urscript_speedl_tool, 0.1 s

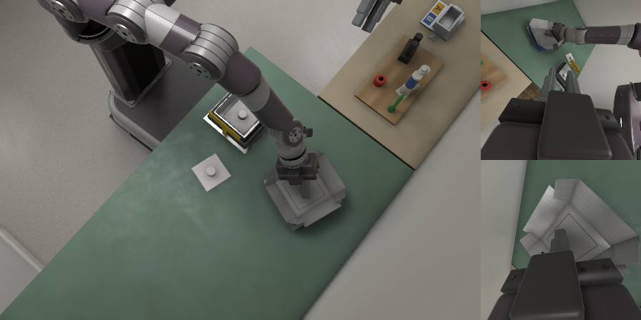R 193 1260 260, 31 81 -49, -91 40 8, 0. L 303 1018 607, -44 47 -76, -84 -53 15, 22. Base. Camera 1314, 2 96 26, 100 -2 0

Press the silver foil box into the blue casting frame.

speedl(in_tool([-0.016, 0.014, 0.020, 0.00, 0.00, 0.00]), a=5) # right
rq_move(254) # right
speedl(in_tool([0.000, 0.000, 0.000, 0.00, 0.00, 0.00]), a=5) # left
rq_move(195) # left
set_base([0.000, 0.000, 0.00])
